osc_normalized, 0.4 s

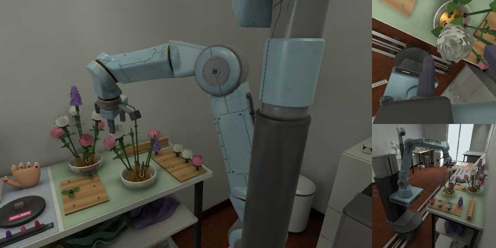R 505 184 267, 25 -9 -96, 63 -74 23, 62. Base. Camera -179 392 534, 76 -55 -35, -59 -81 0

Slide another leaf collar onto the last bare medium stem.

[0.145, 0.229, 0.040, 0.036, 0.117, 0.152, 0.19, 0.000, 0.000, 0.000]
